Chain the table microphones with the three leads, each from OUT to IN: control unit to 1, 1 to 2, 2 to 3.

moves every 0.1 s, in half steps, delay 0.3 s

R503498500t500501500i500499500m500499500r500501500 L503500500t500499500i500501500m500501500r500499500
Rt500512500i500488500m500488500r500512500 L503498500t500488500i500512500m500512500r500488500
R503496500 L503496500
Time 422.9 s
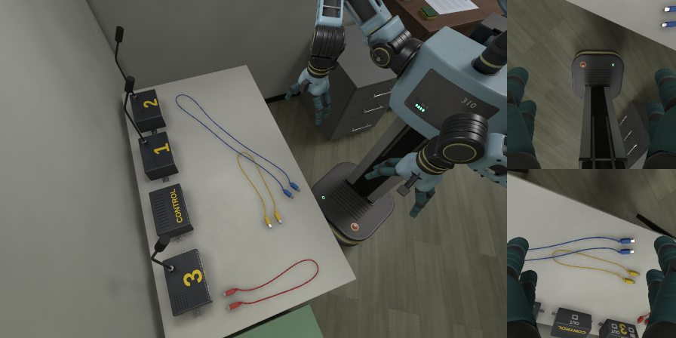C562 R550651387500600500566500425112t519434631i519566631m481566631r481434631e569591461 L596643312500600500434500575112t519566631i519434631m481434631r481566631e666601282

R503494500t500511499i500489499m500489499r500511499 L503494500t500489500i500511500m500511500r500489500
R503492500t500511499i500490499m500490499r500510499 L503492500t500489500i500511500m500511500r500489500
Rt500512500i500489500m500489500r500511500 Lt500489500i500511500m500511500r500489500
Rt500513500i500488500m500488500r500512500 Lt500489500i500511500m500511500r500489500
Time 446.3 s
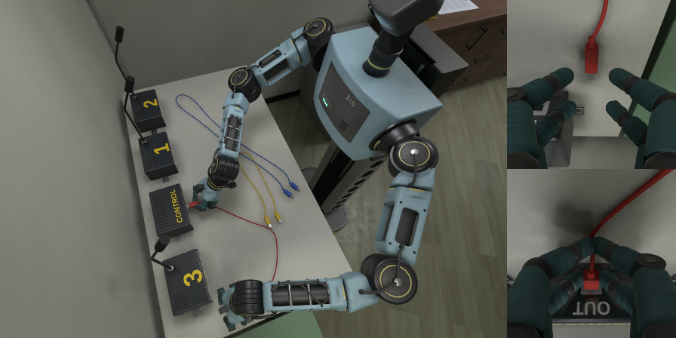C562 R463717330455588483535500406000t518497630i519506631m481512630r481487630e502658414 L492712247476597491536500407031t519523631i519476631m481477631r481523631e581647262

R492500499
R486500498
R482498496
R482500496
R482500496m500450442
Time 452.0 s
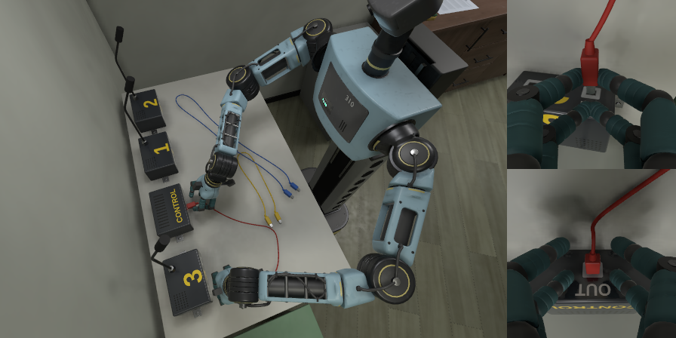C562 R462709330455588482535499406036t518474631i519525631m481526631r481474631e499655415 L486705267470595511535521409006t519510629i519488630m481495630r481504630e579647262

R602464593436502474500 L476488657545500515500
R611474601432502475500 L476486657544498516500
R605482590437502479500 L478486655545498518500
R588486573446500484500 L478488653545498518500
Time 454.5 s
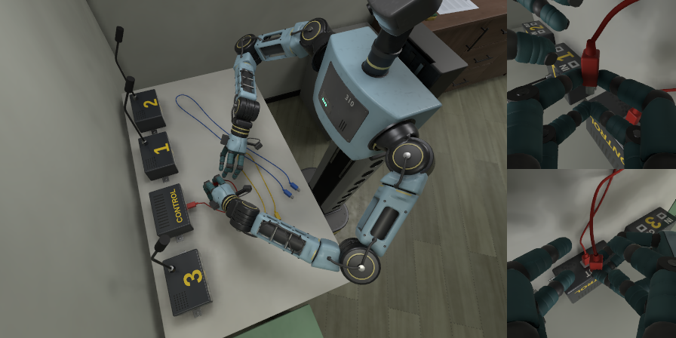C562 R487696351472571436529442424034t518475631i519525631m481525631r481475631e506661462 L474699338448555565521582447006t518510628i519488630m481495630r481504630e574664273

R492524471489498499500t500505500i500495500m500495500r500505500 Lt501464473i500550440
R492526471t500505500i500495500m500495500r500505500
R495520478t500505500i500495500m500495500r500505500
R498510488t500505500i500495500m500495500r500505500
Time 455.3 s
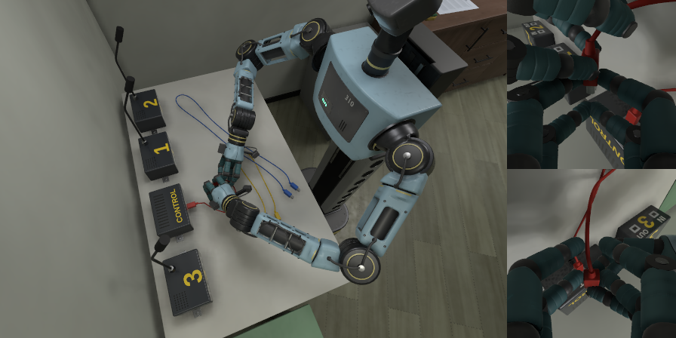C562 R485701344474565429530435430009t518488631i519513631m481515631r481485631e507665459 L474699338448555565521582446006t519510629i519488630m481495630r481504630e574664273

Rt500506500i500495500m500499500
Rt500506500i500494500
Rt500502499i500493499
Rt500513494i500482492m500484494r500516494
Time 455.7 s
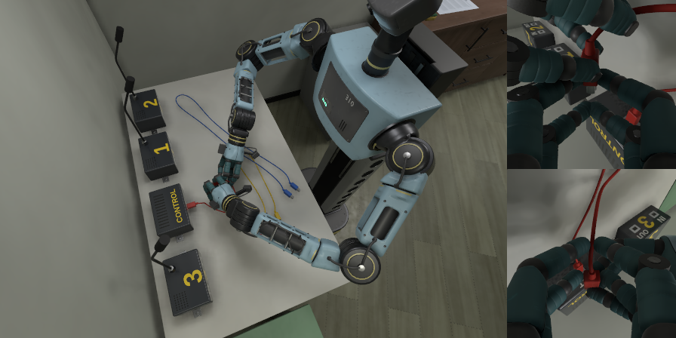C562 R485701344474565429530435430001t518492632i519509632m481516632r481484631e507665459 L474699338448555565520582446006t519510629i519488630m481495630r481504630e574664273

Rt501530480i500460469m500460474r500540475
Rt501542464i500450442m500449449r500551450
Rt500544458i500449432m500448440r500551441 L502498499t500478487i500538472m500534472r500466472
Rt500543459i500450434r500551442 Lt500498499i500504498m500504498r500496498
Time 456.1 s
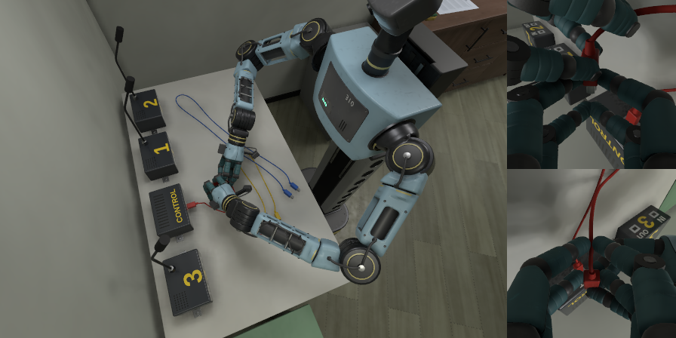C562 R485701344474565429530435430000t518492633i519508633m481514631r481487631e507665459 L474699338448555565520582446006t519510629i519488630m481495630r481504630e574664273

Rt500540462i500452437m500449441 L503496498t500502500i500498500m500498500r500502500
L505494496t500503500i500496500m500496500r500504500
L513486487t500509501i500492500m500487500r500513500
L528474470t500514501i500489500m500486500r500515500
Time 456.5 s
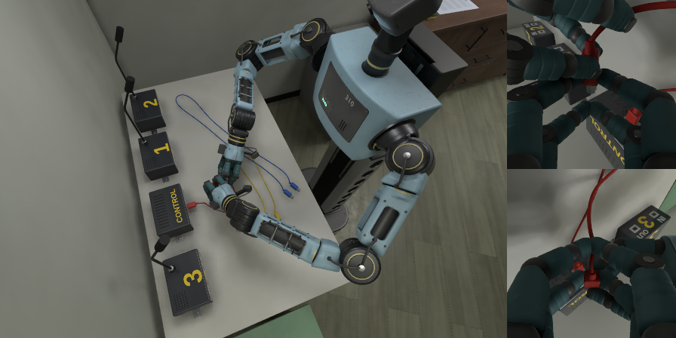C562 R485701344474565429530435430000t518495630i519504630m481513631r481488630e507665459 L474699337448555565521582446010t519512629i519486631m481493630r481506630e574664273

R495502509506500501500 L546468456493488495500t500509502i500493501m500488501r500513501
R481506528515500503500 L570474447484468487500t500503501i500497500r500508500
R465512553529502508500 L588488450476446476500m500496500r500504500
R450516575540502512500 L596504460470426465500m500498500
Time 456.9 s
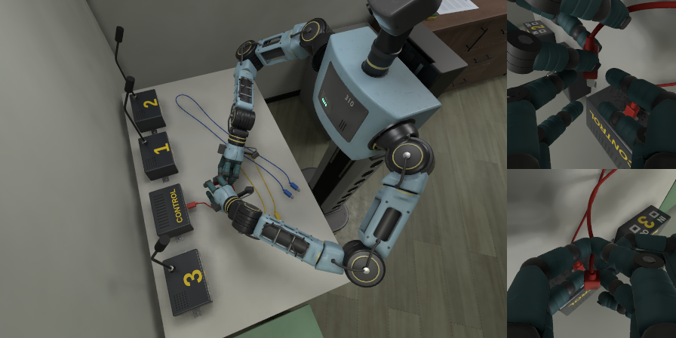C562 R485701344474565429530436430000t518495630i519504630m481513631r481487630e507665459 L477696334447556564522581446031t519524630i519476631m481480631r481519631e578662270

R440520591548502515500 L595514465469412458500
R433522599552502517500 L591518466471404454500
R430524602553502519500 L588520463476402450500
R432526600555502520500e488468507 L588524463481400447500
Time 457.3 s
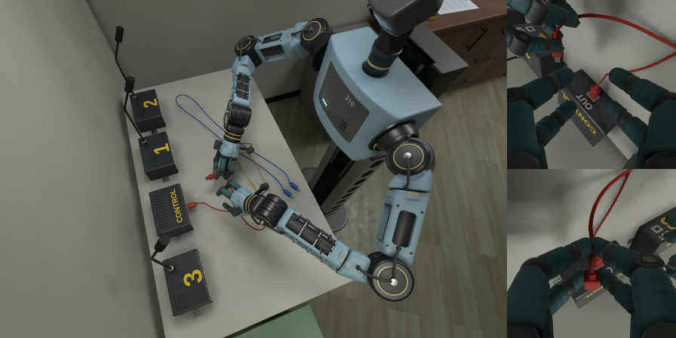C562 R478704354469576442532451419000t518495630i519504630m481513631r481487630e505660462 L492696326442574535553567448031t519523631i519476631m481477631r481523631e587656264

R432530595552502520500e490474503 L590526462488402443500
R435536585546502520500 L591526463494402441500
R440544566538502516500 L591528463502404442500
R448552541526502513500 L591532463510404441500
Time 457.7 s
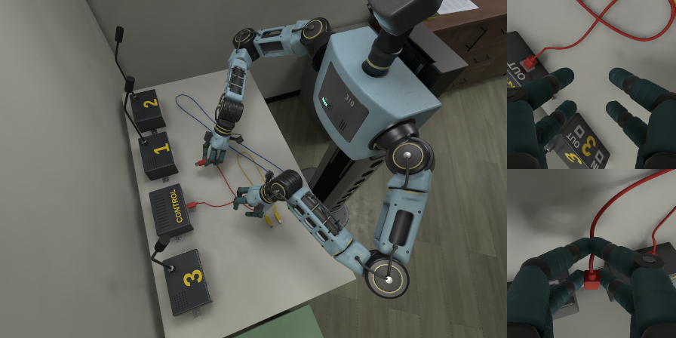C562 R467708371460585466535480409000t518495630i519504630m481513631r481487630e504655464 L506700319457590498589542481031t519523631i519476631m481477631r481523631e583659266

R464548519 L581540467513414449500
R481534505507502505500 L563554473515434460500
L543556481510458474500
L525540490
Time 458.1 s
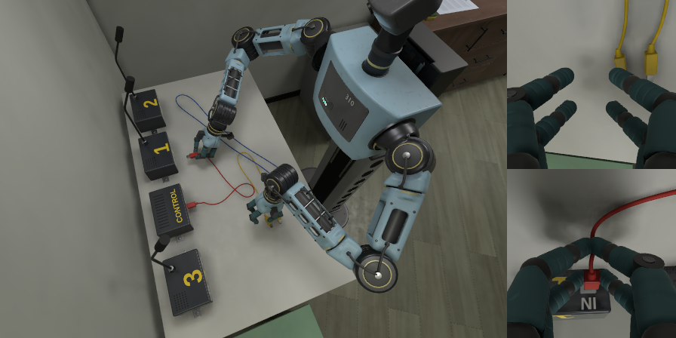C562 R457716379454587481535498406000t518495630i519504630m481513631r481487630e503656462 L520706313491599488594512531031t519523631i519476631m481477631r481523631e581662269

R501500502i500453438 L513520497502490493500
hold
hold
hold
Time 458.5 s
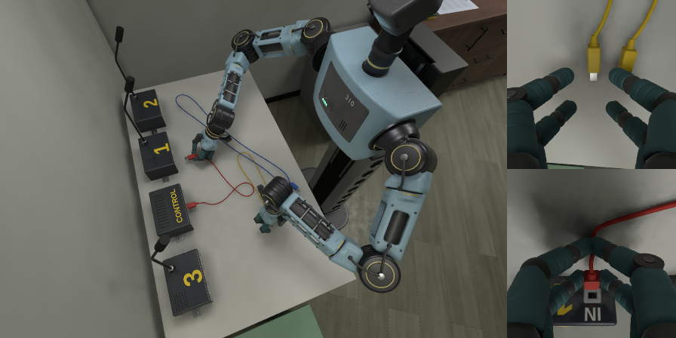C562 R456718379453586483534500406000t518495630i519504630m481513631r481487630e503656461 L526713310504600492588500548031t519523631i519476631m481477631r481523631e584664269

R485496494498496501500
R470496488497492502500
R456496484
R452496482
R454496483
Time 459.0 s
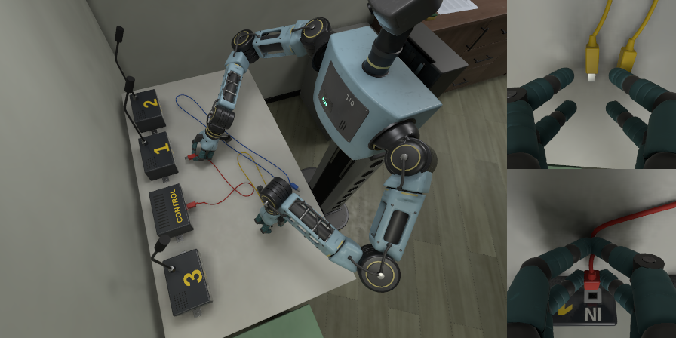C562 R455718379452586482535500406000t518495630i519504630m481513631r481487630e503656461 L526713310505600492587499549031t519523631i519476631m481477631r481523631e584664269

R460496485
R473498491
R486498496
hold
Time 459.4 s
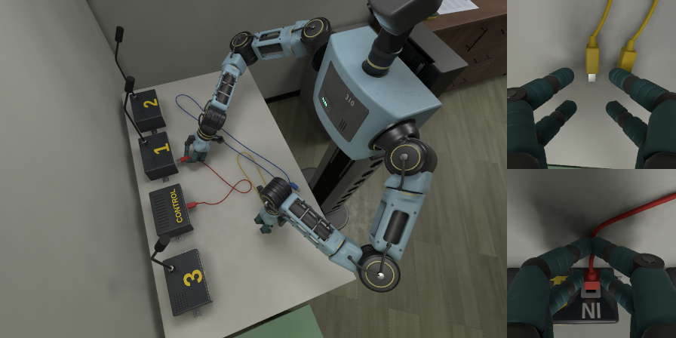C562 R447718376453586480538499407000t518495630i519504630m481513631r481487630e501656457 L526713310505600492587500549031t519523631i519476631m481477631r481523631e584664269

hold
hold
R490500497
R486500496
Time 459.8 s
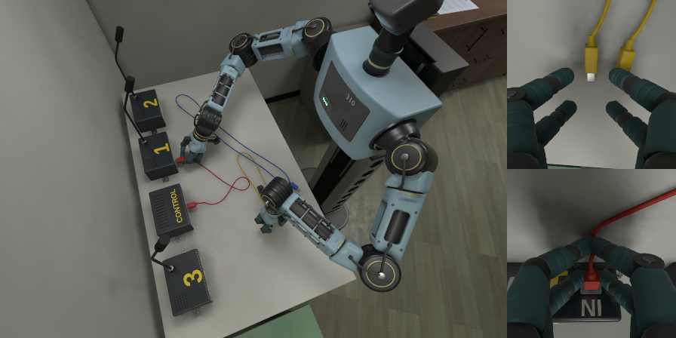C562 R446718375452586480538499407000t518495630i519504630m481513631r481487630e501656456 L526713311505600492587500549031t519523631i519476631m481477631r481523631e584664269

R483500495
R482498494
hold
R489500496
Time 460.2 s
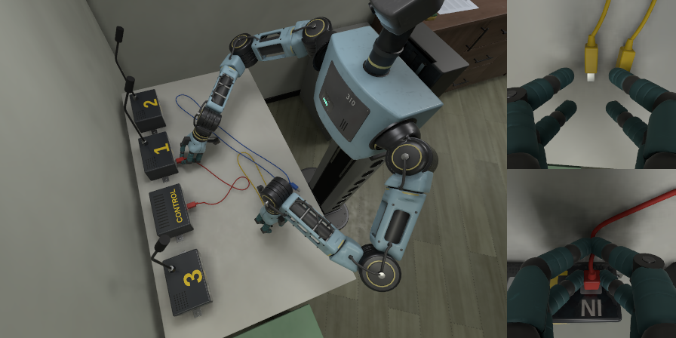C562 R445718375452586480538499407000t518495630i519504630m481513631r481487630e500656455 L526713311505600492587500549031t519523631i519476631m481477631r481523631e584664269

hold
hold
hold
R496498498
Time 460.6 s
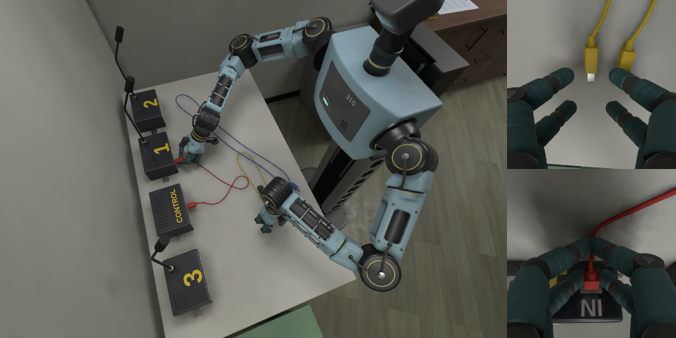C562 R444718375453586480538499407000t518495630i519504630m481513631r481487630e500657455 L526713311505600492587500549031t519523631i519476631m481477631r481523631e584664269

R501498502
R504498502
L500500500
hold
hold
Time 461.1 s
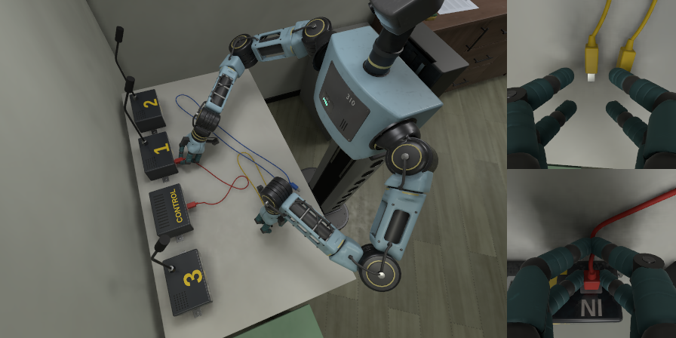C562 R444718375452586480538499407000t518495630i519504630m481513631r481487630e500656455 L526713310505600492587499549031t519523631i519476631m481477631r481523631e584664269

L506520498500502503500t500496500i500504500m500505500r500496500
L509538495
L509544493t500496500i500504500m500505500
L508538494t500496500i500504500m500505500r500496500
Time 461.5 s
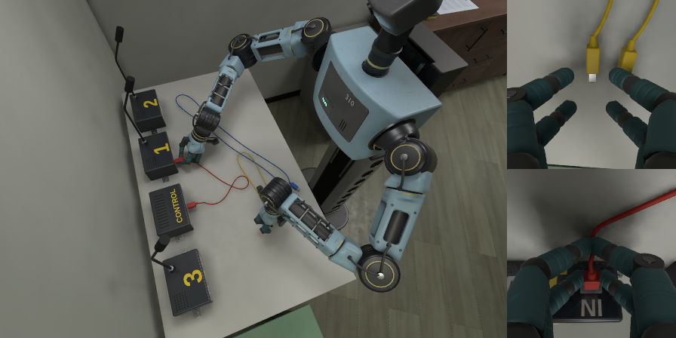C562 R444718375452586480538499407000t518495630i519504630m481513631r481487630e500656455 L526714310505600492587500549029t519522631i519477631m481478631r481522631e585665269

L505522496500502500500t500496500i500504500m500505500
Lt500496500i500504500m500505500r500496500
Lt500496500i500504500m500505500r500496500
L503500500t500496500i500504500m500505500
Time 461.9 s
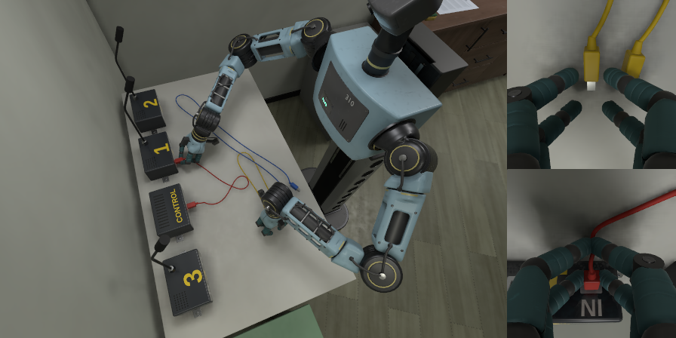C562 R444718375452586480538499407000t518495630i519504630m481513631r481487630e500656455 L527720309504600492588500548019t519517631i519482631m481484631r481518631e587666269

Lt500496500i500504500m500505500r500496500
Lt500501500i500499500m500505500
Lm500505500r500496500
Lm500505500r500496501
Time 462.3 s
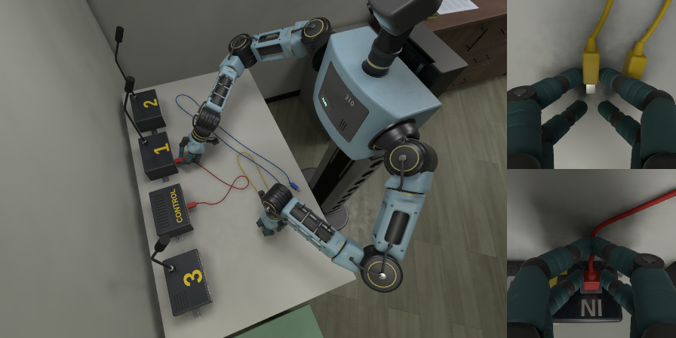C562 R444718375452586480538499407000t518495630i519504630m481513631r481487630e500656455 L527721309504600492588500547012t519513631i519485631m481490631r481514631e587666269

hold
Lr500496500
Lr500494500
Lt500484492i500525488m500525484r500475485
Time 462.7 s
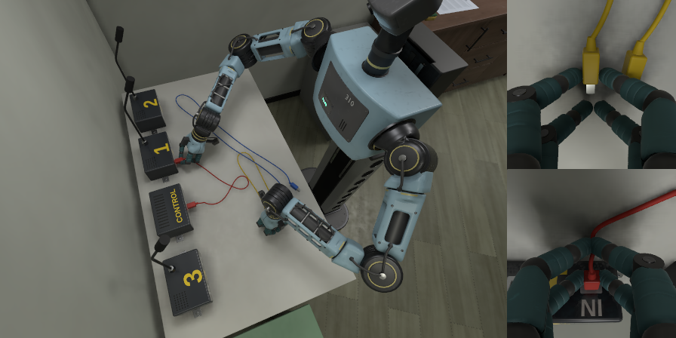C562 R444718375452586480538499407000t518495630i519504630m481513631r481487630e500656455 L527721309504600492588500547014t519514631i519484631m481495631r481510631e587666269

Lt500496500i500504500m500501499r500496499
Lt500495498i500509497m500512494r500488494
Lt499478488i500533479m500535473r500465474
Lt499465473i500548453m500547446r500452447
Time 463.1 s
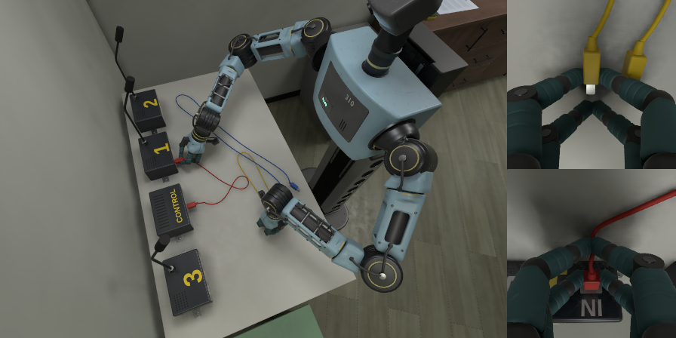C562 R444718375452586480538499407000t518495630i519504630m481513631r481487630e500656455 L527721309504600492588500547009t519512630i519487630m481495631r481507631e587666269

Lt500463469i500550444m500548436r500451437
hold
Rt501539464i500453441m500450444r500550445 Lt501465472
Rt501526481i500464467m500459468r500540469 L500496500t500465472i500550443m500547437
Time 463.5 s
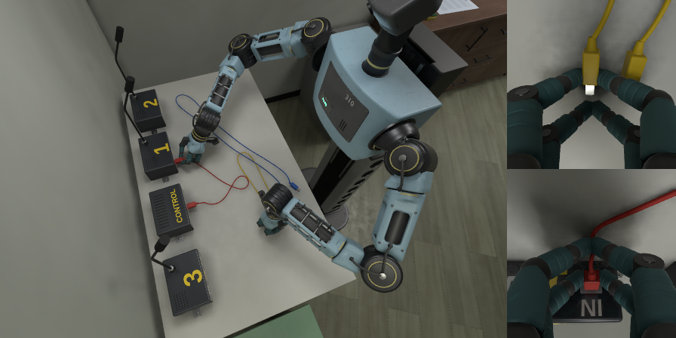C562 R444718375452586480538499407000t518495630i519504630m481513631r481487630e500656455 L527721309504600492588500547006t518510628i519487630m481497630r481505631e587666269

R500498500t500498497i500495494m500489494r500510494 L500486500
Rt500481500i500519500m500511500r500489500 L498462501
R500494500t500479501i500523501m500513500r500487500 L493440508498504504500
R501490502t500480501i500524501m500514500r500486501 L476426527496518511500e462484500
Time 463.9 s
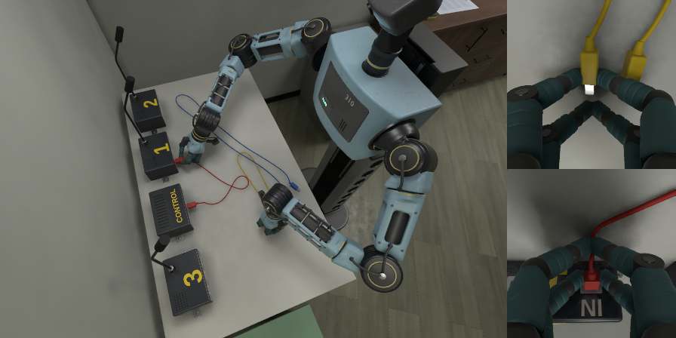C562 R444718375452586480538499407000t518494630i519504630m481514631r481487630e500656455 L527720309504600492588500547006t519509628i519487630m481497630r481505631e587666269

R503480500t500493501i500510501m500507501r500493501 L453428550492534519500
R503460500t500500501i500502500m500501500r500498500 L432446572491552527500
R504436502t500503500r500501500e491472507 L417464589492564535500
R508414507498500497500i500498500 L409478595493570539500
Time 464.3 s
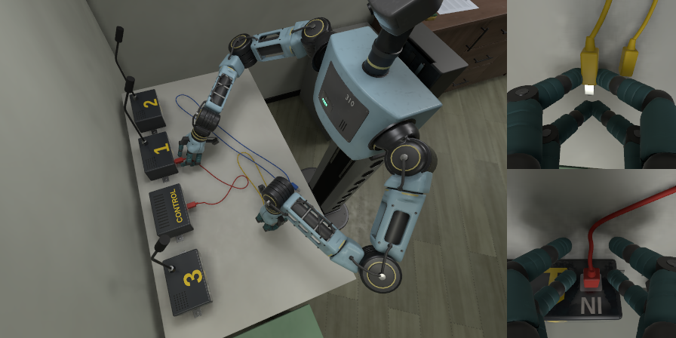C562 R444717375452586480538499407039t518472631i519527631m481526631r481474631e500656456 L523710312499599490591505540006t519509628i519487630m481497630r481505631e582664269

R526408513487498490500m500499500 L406484597497572541500
R559422530470498478500 L405486599501572543500
R593442546453498466500 L405488599506574543500
R616460559439498459500 L403486600511574543500t500466473i500550442
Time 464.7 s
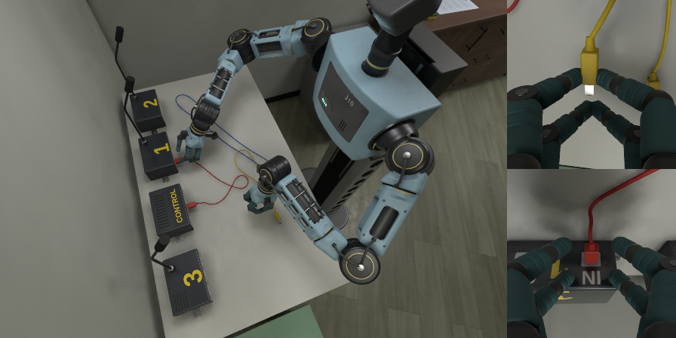C562 R445705375454586478538497407035t518475631i519526631m481525631r481474631e499651459 L509705327476597491597525505006t519509628i519487630m481497630r481505631e571664275

R620468561436498459500 L403486597514574543500
R606476553443498464500 L402488596518574542500
R582480539455498472500 L403488593523574538500
R551488523471498482500 L401490591526574536500e464494529
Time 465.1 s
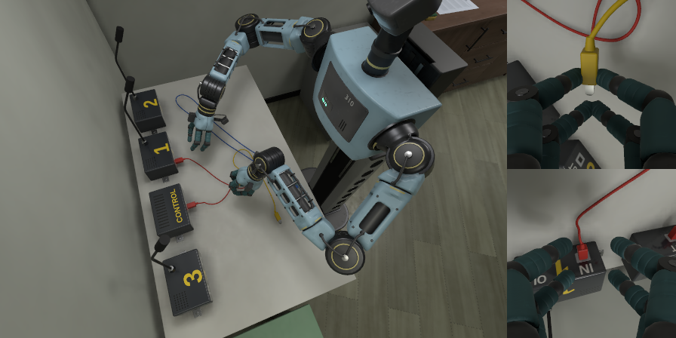C562 R461697383470583453535464414034t518475631i519525631m481525631r481475631e510646478 L492703343455589509584546469006t519509628i519487630m481497630r481505631e565665279

L398488591530572535500
L398488591533572532500
L400486587535568528500
L409486575533560525500
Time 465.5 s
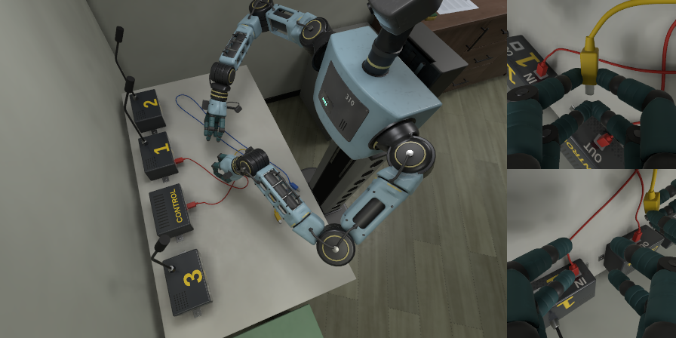C562 R472695388480575437530444423034t518475631i519525631m481525631r481475631e519641489 L476702359449577539555564447006t519509628i519487630m481497630r481505631e559664284

L426488561528548519500
L454492539520530512500
hold
hold
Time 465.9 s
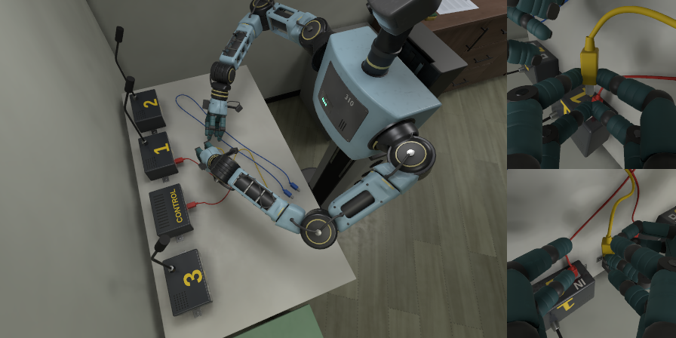C562 R472695388481575437530443424034t518475631i519525631m481525631r481475631e519640489 L461700373460562568527579444006t519509628i519487630m481497630r481505631e550664297

Lt499466474i500549441
L502498499
hold
hold
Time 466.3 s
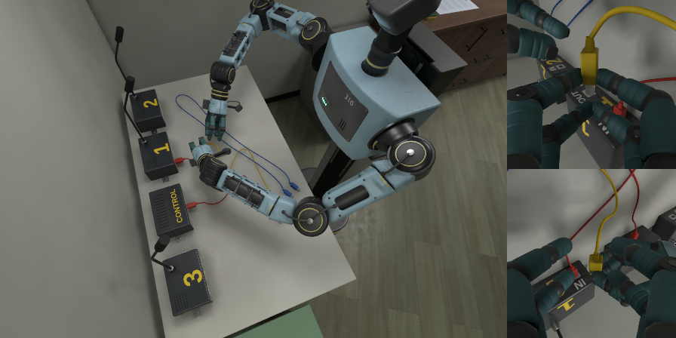C562 R472695388481575437530443424034t518475631i519525631m481525631r481475631e519641489 L459699375463557573521582447006t519509628i519487630m481497630r481505631e548664301

hold
R502502496492500499500t500504500i500496500m500495500r500504500
R502506493484500500500
R500514484480500501500t500504500r500504500
R500520477482500499500t500504500i500496500m500495500r500504500
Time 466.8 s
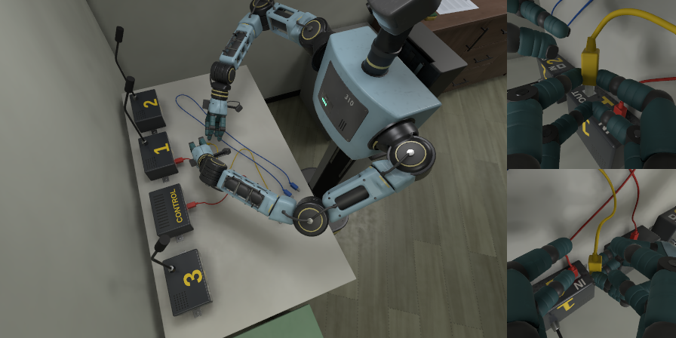C562 R472695388481575436530443424034t518475631i519525631m481525631r481475631e519641489 L458699376463557573521582447006t518509628i519487630m481497630r481505631e548664301

R498524471487500500500t500504500i500496500r500504500
R496526470t500504500m500496500r500504500
R499518476t500504500i500496500m500496500r500504500
R499510486t500504500m500496500r500504500
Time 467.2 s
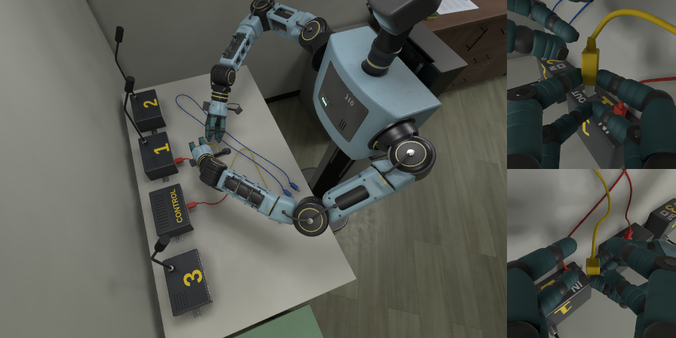C562 R472697385482568429530435430024t518481631i519520631m481519631r481480631e519643489 L458699376463557573521582447006t518509628i519487630m481497630r481505631e548664301

Rt500504500i500496500m500496500r500504500
Rt500504500i500496500m500498500r500499500 Lt501466475i500549440
Rt500504500m500501500r500499500
Rt500504501i500496501
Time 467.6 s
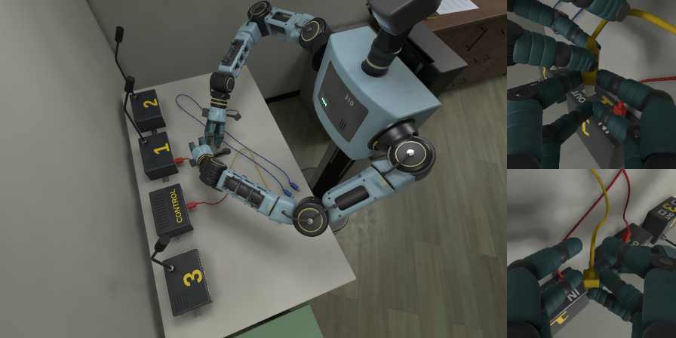C562 R471700382482567428530434431015t518486631i519516631m481515631r481484631e518645487 L458699375463557573521582447006t518509628i519487630m481497630r481505631e548664301

Rt500504501i500496501
Rt500505500i500496500
Rt500506500i500495500
Rt500506500i500494500
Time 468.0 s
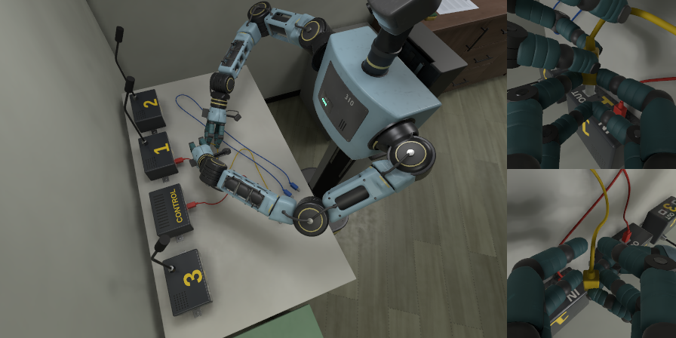C562 R471700382482567428530434431006t518490631i519512631m481516631r481483631e517645487 L458699376463557573521582447006t519510628i519487630m481497630r481505631e548664301

Rt500507499
Rt500504498i500495498m500498499r500502499
Rt500522487i500469482m500471486r500528487
R503500498t501536472i500452456m500453463r500547464
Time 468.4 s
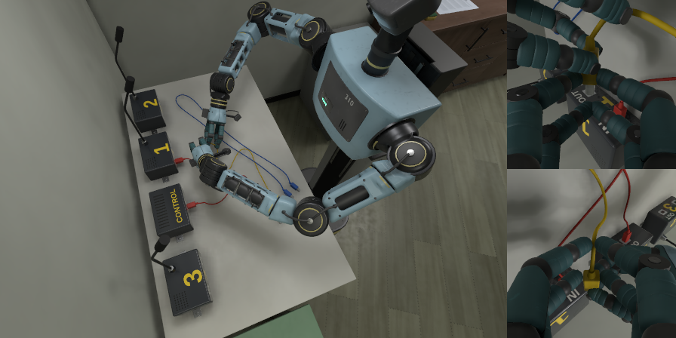C562 R471700382482567428530434431001t518494633i519511633m481516631r481483631e517645487 L458699376463557573521582447006t519510628i519487630m481497630r481505631e548664301

Rt501543458i500448434m500448442r500551444
hold
Lt499467476i500549439
R504498499t500543459
hold
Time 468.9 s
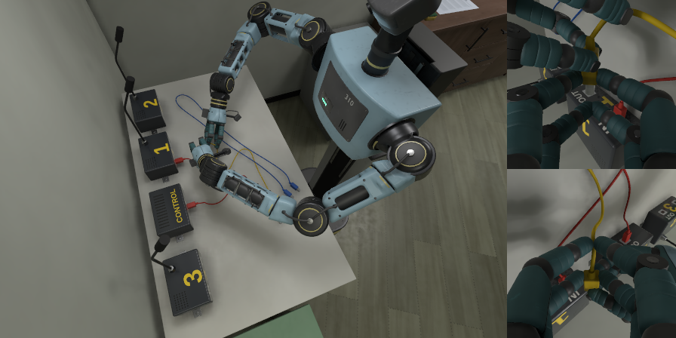C562 R471700382482567428530434431000t518494632i519509632m481513630r481487630e517645486 L458699376463557573521582447006t519510628i519487630m481497630r481505631e548664301

Ri500449436 L503498498t500481490i500535475m500533474r500466474
Lt501500500i500500501m500501500r500501500
L503496495t501502500i500498500m500498500r500502500
L505494493t500503500i500496500m500496500r500504500
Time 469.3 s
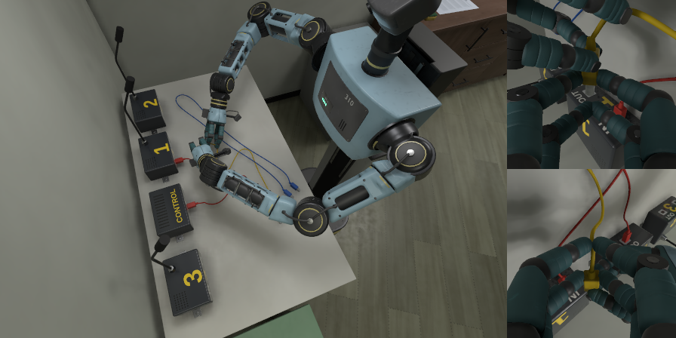C562 R471700382482567428530434431000t518493631i519508631m481513630r481487630e517645486 L459699376463557573521582447006t518510628i519487630m481497630r481505631e548664301

L511486481t500511501i500490500m500485500r500514500
L523472464t499515502i500488500m500483500r500514500
R493502508510500503500 L541466442494490499500t500509502i500493500r500512500
R479510522526500507500 L567468424485474494500t500502501i500499500
